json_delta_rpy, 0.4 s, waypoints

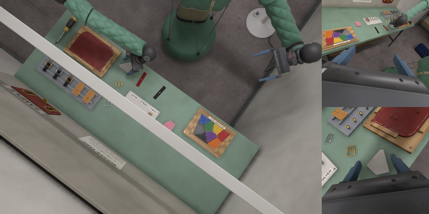R 595 -415 35, 23 -66 -71, -94 -33 0, 84. L 589 263 295, 26 -80 -54, -93 -35 7, 110. Base. Camera 908 -179 1259, -8 0 -100, -12 99 1

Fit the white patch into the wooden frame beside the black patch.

{"right": {"position": {"x": 3.0, "y": -4.5, "z": -15.9}, "grip": 0.72}, "left": {"position": {"x": 0.2, "y": -0.2, "z": -0.1}}, "base": {"forward": 0.1, "left": 0.0, "turn_left": 0.0}}
